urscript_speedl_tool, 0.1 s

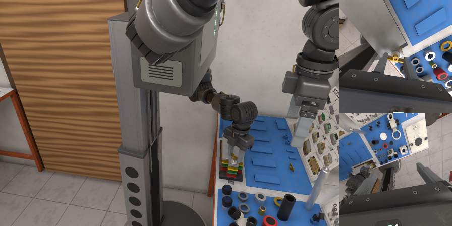R 273 295 431, 0 100 0, -34 0 -94, 110. L 269 661 740, 0 100 0, 56 0 -83, 41. Base. Camera 775, 0 53 85, 100 -1 0

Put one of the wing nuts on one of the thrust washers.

speedl(in_tool([0.000, 0.000, 0.000, 0.00, 0.00, 0.00]), a=5) # right
rq_move(0) # right
speedl(in_tool([0.000, 0.001, 0.011, 0.00, 0.00, 0.00]), a=5) # left
rq_move(181) # left
set_base([0.000, 0.000, 0.00])
